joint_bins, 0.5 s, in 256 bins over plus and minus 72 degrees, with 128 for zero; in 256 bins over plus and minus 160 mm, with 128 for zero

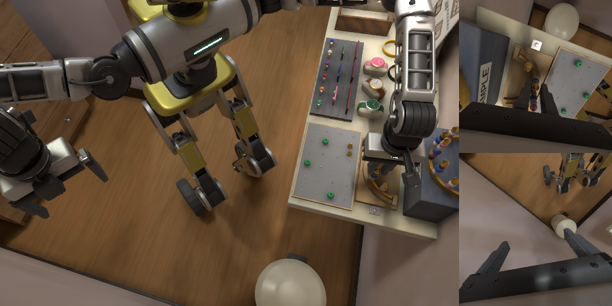R joints 36 115 -8 120 -56 104 -155, 252 -392 272, 0 0 -100, 0 100 0, 110. L joints 109 33 -119 82 -71 75 -2, 516 189 83, 0 0 -100, -71 -70 0, 19. Torso joints 354. Base. Camera 627 -238 812, -43 20 -88, 56 82 -9

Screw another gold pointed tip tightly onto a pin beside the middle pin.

128 128 128 128 128 128 128 255 133 125 119 128 135 123 212 21 128 128 128 128
